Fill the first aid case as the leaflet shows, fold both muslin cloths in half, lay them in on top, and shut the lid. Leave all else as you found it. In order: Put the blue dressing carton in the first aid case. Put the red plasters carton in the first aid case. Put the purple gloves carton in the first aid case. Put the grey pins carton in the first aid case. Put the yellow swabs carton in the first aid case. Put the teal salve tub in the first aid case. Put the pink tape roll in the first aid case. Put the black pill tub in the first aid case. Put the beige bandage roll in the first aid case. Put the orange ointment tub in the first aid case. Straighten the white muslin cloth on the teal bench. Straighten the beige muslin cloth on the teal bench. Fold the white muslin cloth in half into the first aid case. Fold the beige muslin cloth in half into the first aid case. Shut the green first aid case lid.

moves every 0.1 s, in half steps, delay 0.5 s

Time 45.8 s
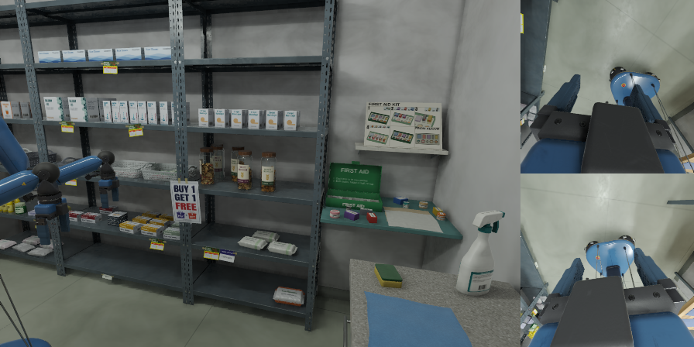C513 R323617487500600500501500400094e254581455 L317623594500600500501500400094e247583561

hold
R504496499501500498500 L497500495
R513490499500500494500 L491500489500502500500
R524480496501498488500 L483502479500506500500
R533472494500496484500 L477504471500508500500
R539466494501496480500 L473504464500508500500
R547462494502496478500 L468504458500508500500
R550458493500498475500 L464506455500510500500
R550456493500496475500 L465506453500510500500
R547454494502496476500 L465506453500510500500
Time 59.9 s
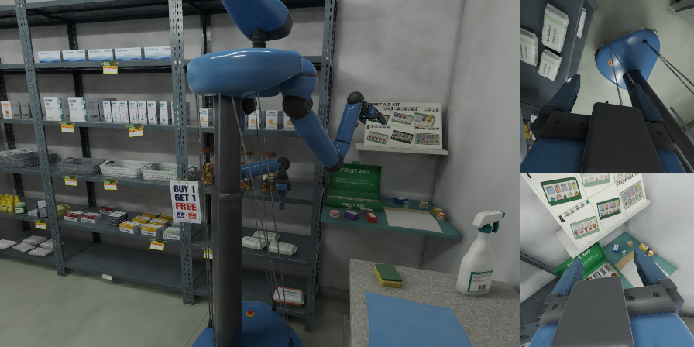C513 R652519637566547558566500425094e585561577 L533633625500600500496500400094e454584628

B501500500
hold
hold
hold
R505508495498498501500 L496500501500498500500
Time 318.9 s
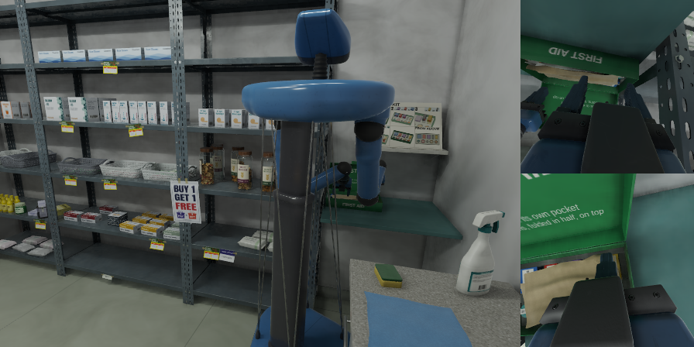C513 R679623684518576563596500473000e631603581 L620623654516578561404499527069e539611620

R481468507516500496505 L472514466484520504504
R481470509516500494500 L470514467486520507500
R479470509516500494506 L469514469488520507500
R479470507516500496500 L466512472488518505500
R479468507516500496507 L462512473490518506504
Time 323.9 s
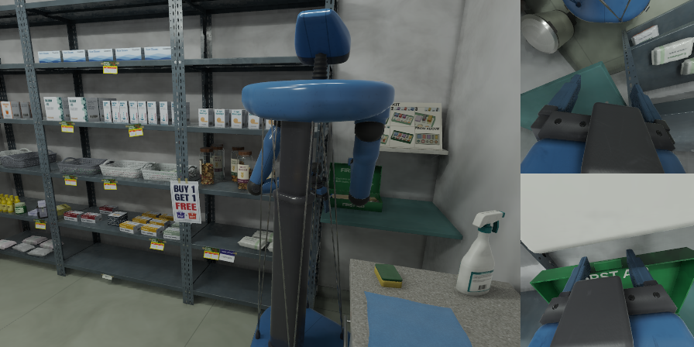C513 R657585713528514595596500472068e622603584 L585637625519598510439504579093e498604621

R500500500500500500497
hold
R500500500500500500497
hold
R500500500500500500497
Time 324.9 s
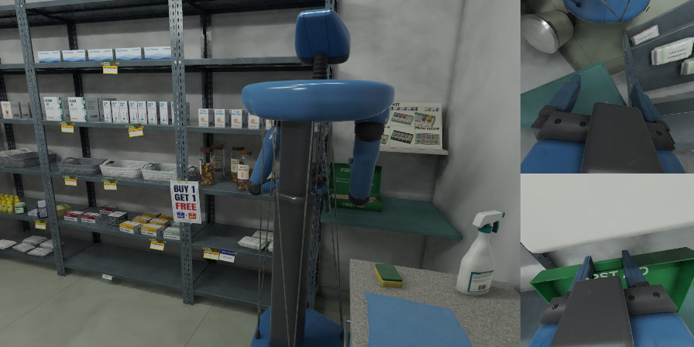C513 R658585713528514595596500472053e622603584 L585637625519598510439504579093e498604621

R501498498500500500509
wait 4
R499498496
R498496491498498499500
R496496484
R495496480498500501500
R495494474
R494494469498500501500
R492496467498500501500
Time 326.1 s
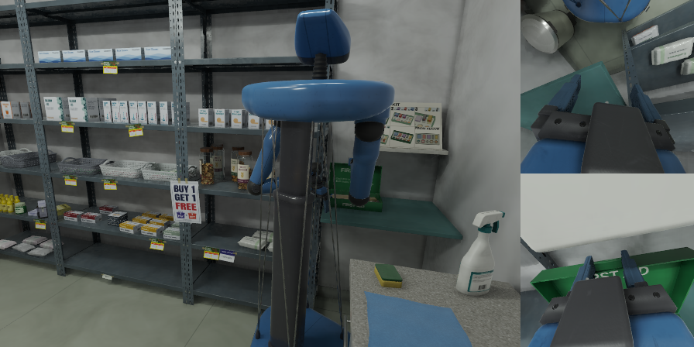C513 R657585712527514595596500472050e622603583 L585637626519598510439504579093e498604621

R491496464498500501500
R491498462496500501500
R491500462
R491500464498502501500
R491502464498500501500
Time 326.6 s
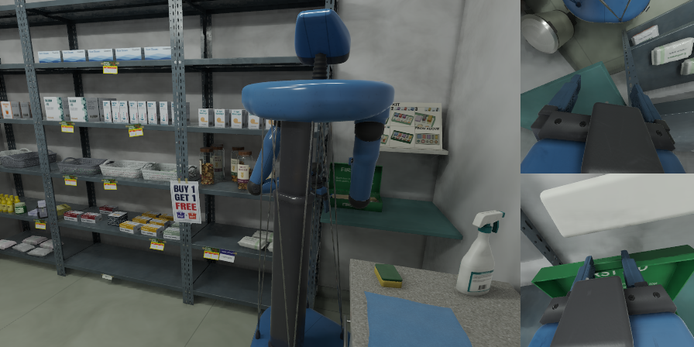C513 R656584706527517595596500473050e621605579 L585637626519598510439504579093e498604621

R491504464498500501500
R491506462498500501500
R491506462496500501500
R491508464
R491510464498502501500
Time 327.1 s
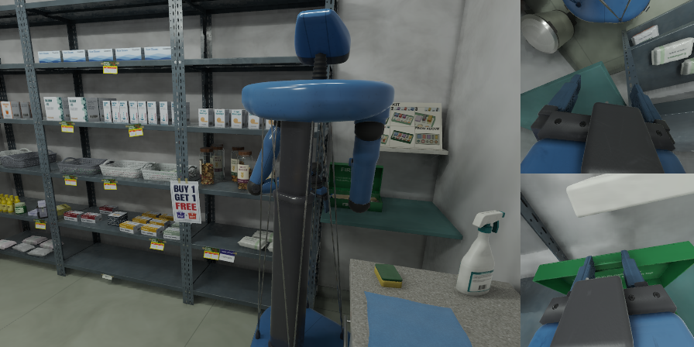C513 R653585696527520594596500473050e619608572 L585637626519598510439504579093e498604621

R491512464498502501500
R491512464497500503500
R493514465495500503500
R492516467
R492518467498500501500
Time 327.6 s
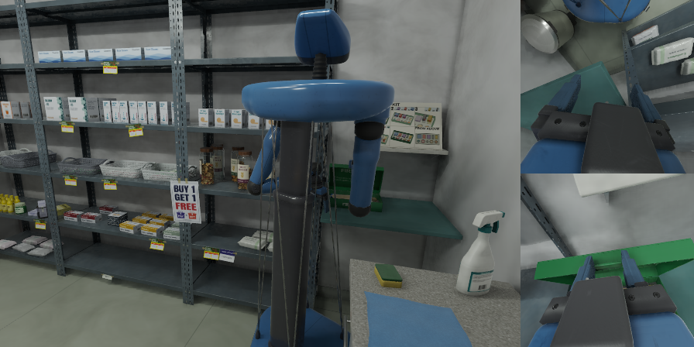C513 R650587687526523594596499473050e616610564 L585637626519598510439504579093e498604621

R492520467496500501500
R494520469
R494522469498500501500
R493524471495500503500
R495522474
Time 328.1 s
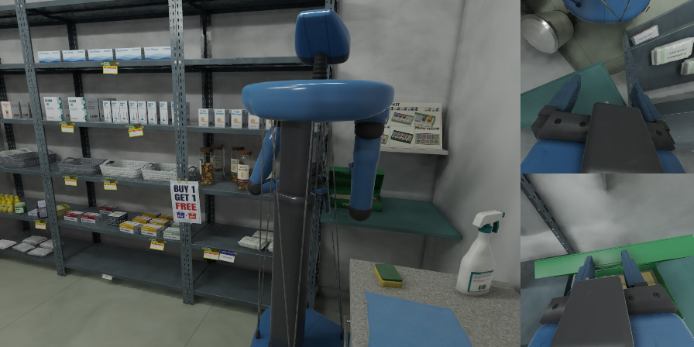C513 R648592678526527593596500473050e614611555 L585637626519598510439504579093e498604621

R496518478498500501500
R496516482
R497512487498502501500
R498506491
hold
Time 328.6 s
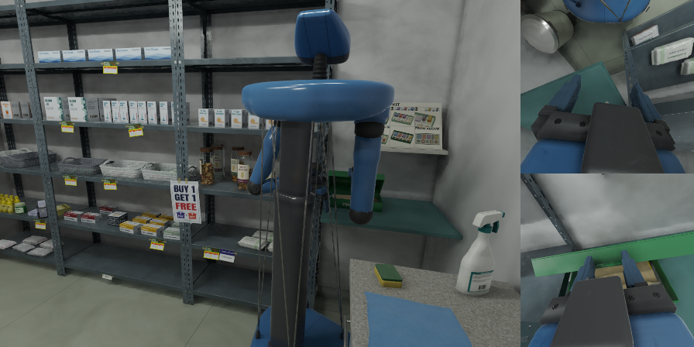C513 R645598670526530592596500473050e612611546 L585637626519598510439504579093e498604621

hold
R500502494
R498508491500498500500
R497514487
R496518482498500499500
R495524480496500501500
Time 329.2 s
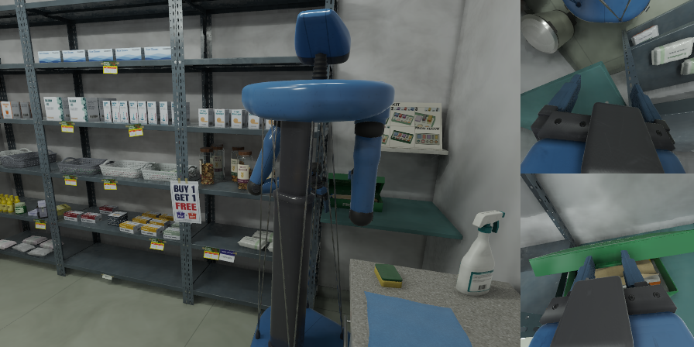C513 R645601667526532591596500472050e610611541 L585637626519598510439504579093e498604621

R495526480
R495528480498500501500
R495530480498500501500
R495532480496500501500
R496530482496500501500
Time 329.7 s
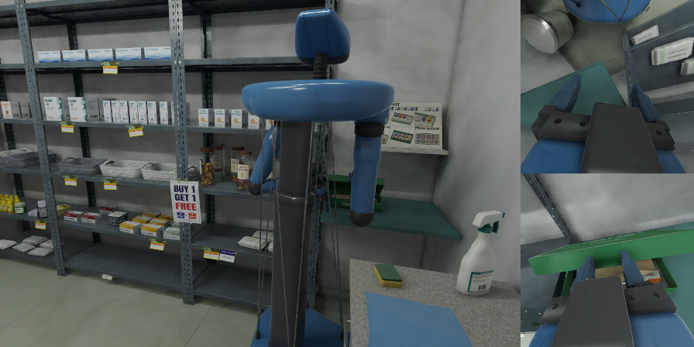C513 R644604665526532591596500473050e610611538 L585637626519598510439504579093e498604621

R496532484
R496532484496500501500
R497532487496500501500
R497532489496500501500
R497532489496500501500
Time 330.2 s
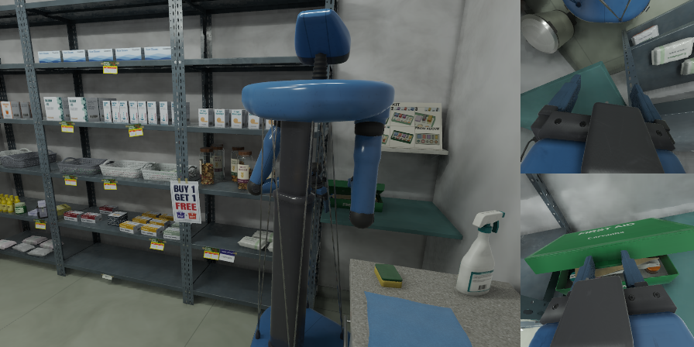C513 R643612660525535590596499473050e608610532 L585637626519598510439504579093e498604621

R499530489
R498526491496500501500
R498524491
R498522493
R498520493498500501500
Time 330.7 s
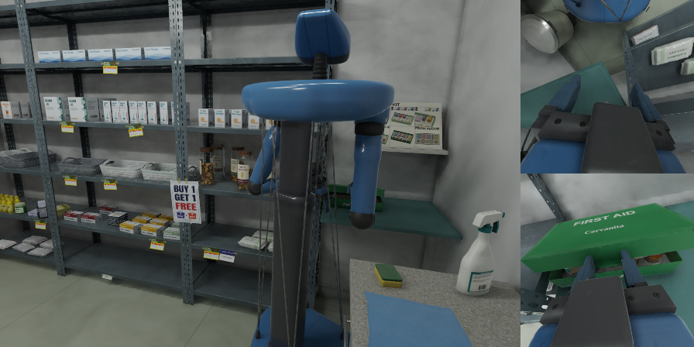C513 R642621657525538589596500473050e607609528 L585637625519598510439504579093e498604621

R499516496
R499516496
R499512496498500499500
R499516496496500501500
R499516498
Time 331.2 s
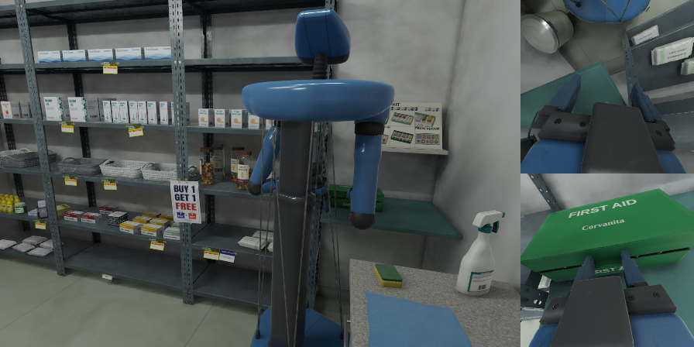C513 R642628656525540588596500473050e607609527 L585637626519598510439504579093e498604621

R501512498
R501514498
hold
hold
hold
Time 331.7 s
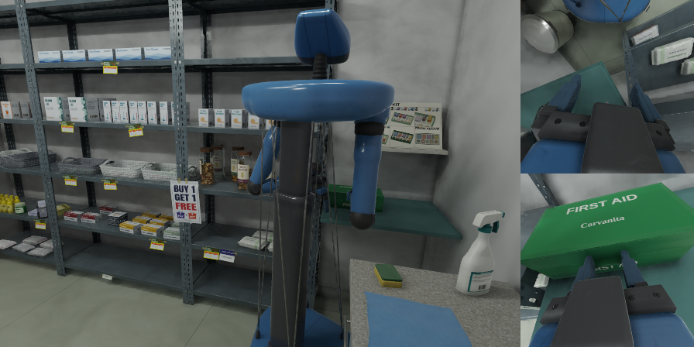C513 R642631655525541588596500473050e607609526 L585637625519598510439504579093e498604621

R500508500
hold
R500508500
hold
hold
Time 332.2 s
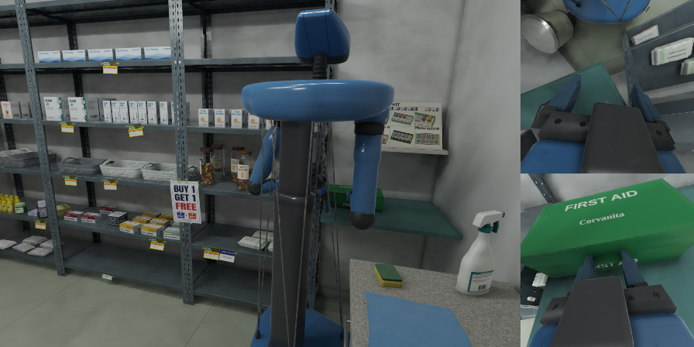C513 R641632655525541588596500473050e606609526 L585637625519598510439504579093e498604621

R500506500498500501512
R500504500498500501528
R501502498
R499498498498500499500
R498494493
R497492489
R495488482
R494486478500500500516
R495482474498500501500
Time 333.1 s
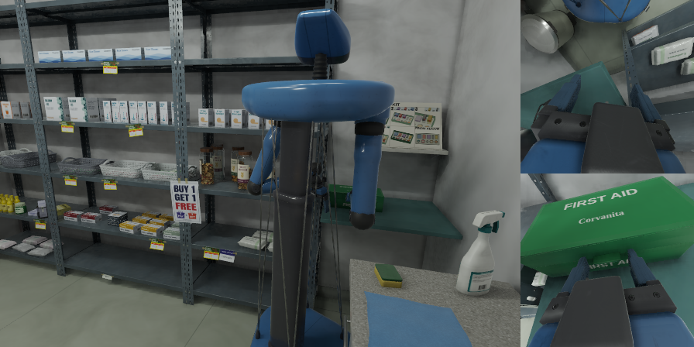C513 R642632655524542587596500473078e606609526 L585637625519598510439504579093e498604621

R495480472493500502500
R495478472491500502500
R497478472489500503500
R499478473487500503500
R499478473487500503500
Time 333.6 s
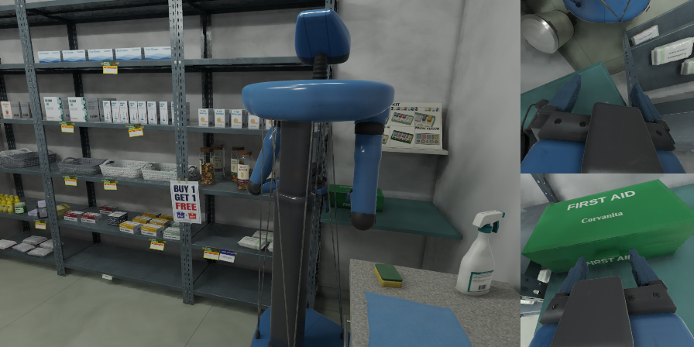C513 R640630650524543587596500473078e606607523 L585637625519598510439504579093e498604621

R499478473486500505500
R499478475486500505500
R500478477489500503500
R499482479491500504500
R500488485493500502500
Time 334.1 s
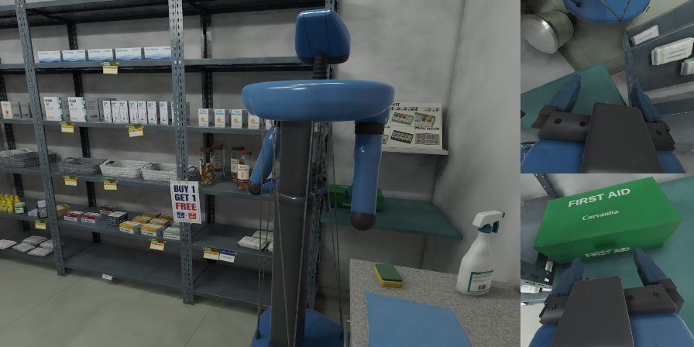C513 R639623643523552582596499473094e604606519 L585637625519598510439504579093e498604621

R501492490494502500500
R500494494
hold
hold
hold
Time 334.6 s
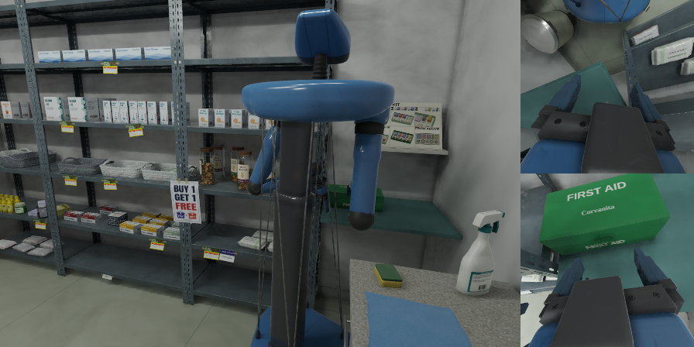C513 R639618636521560577596500473094e603606519 L585637625519598510439504579093e498604621

hold
hold
hold
hold
hold
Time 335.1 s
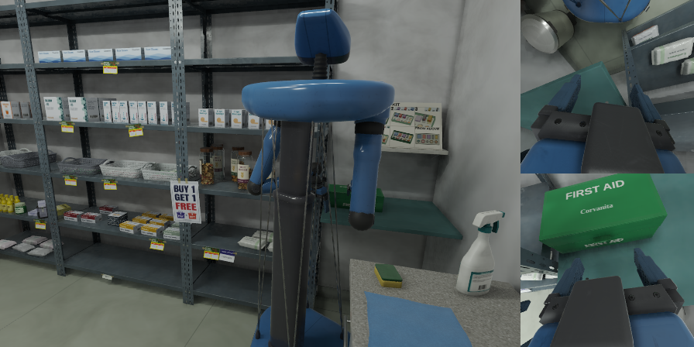C513 R639617635522563575596500472094e603606519 L585637625519598510439504579093e498604621

hold
hold
hold
hold
hold
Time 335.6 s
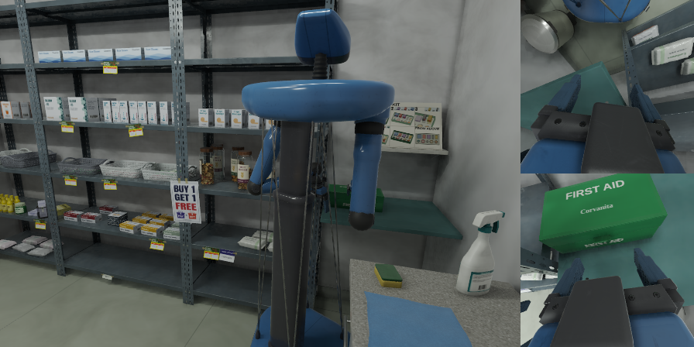C513 R639617635522563575596500472094e603606519 L585637625519598510439504579093e498604621

done
